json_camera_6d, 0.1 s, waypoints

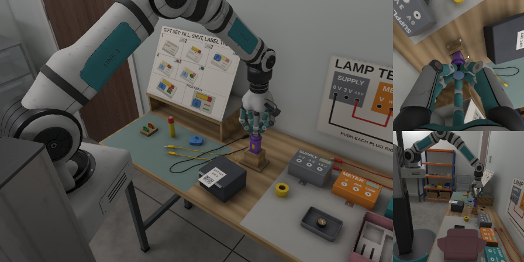R 205 -11 1073, 6 81 59, -86 -26 45, 22, tips 0 -18 146, 17 -6 146, 11 16 146, -12 16 147, -18 -6 146. Camera 1601, -6 -80 -59
{"arm": {"position": [0.205, -0.011, 1.073], "rotation": [-0.512, 0.533, -0.674, -0.857, -0.259, 0.446], "gripper": 0.022, "thumb": [0.000, -0.018, 0.146], "index": [0.017, -0.006, 0.146], "middle": [0.011, 0.016, 0.146], "ring": [-0.012, 0.016, 0.147], "little": [-0.018, -0.006, 0.146]}}

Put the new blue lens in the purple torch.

{"arm": {"position": [0.205, -0.005, 1.077], "rotation": [-0.435, 0.553, -0.711, -0.898, -0.211, 0.386], "gripper": 0.007, "thumb": [0.000, -0.010, 0.142], "index": [0.006, -0.002, 0.140], "middle": [0.004, 0.006, 0.140], "ring": [-0.003, 0.006, 0.140], "little": [-0.008, -0.003, 0.141]}}
